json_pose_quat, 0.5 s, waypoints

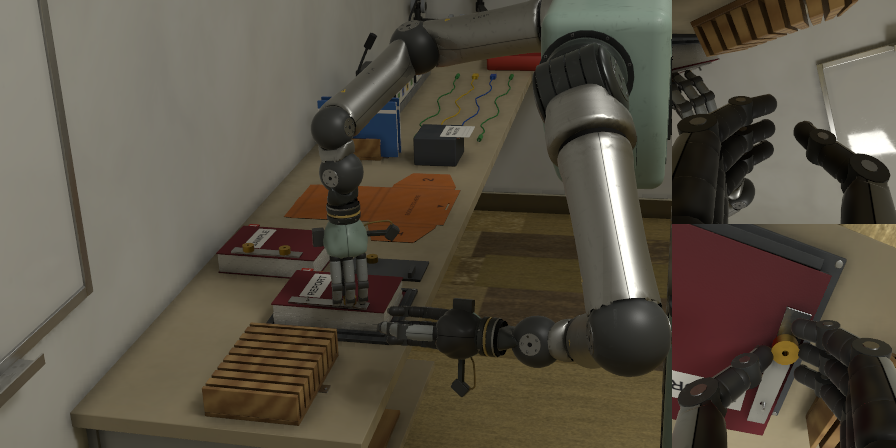R 494 -26 76, 0 1 -100, -37 93 1, 19, tips 0 -18 145, 23 15 146, 0 19 147, -23 15 146. L 356 200 138, 98 -18 -7, 19 91 37, 15, tips 0 18 144, 23 -15 146, 0 -15 146, -23 -15 146. Base. Camera -31 1720 956, 27 -89 -38, -96 -27 -6
{"right": {"position": [0.494, -0.026, 0.076], "rotation": [0.003, -0.188, 0.982, 0.004], "gripper": 0.019, "thumb": [0.000, -0.018, 0.145], "index": [0.023, 0.015, 0.146], "middle": [0.000, 0.019, 0.147], "ring": [-0.023, 0.015, 0.146]}, "left": {"position": [0.356, 0.200, 0.138], "rotation": [0.679, 0.202, 0.702, 0.066], "gripper": 0.015, "thumb": [0.000, 0.018, 0.144], "index": [0.023, -0.015, 0.146], "middle": [0.000, -0.015, 0.146], "ring": [-0.023, -0.015, 0.146]}, "base": [0.000, 0.000, 0.000]}

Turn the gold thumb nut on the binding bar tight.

{"right": {"rotation": [-0.002, 0.395, 0.918, 0.004], "gripper": 0.005, "thumb": [0.000, -0.010, 0.142], "index": [0.023, 0.013, 0.145], "middle": [0.000, 0.012, 0.145], "ring": [-0.023, 0.013, 0.145]}, "left": {"position": [0.357, 0.200, 0.138], "index": [0.023, -0.016, 0.146], "ring": [-0.023, -0.016, 0.146]}, "base": [0.000, 0.000, 0.001]}
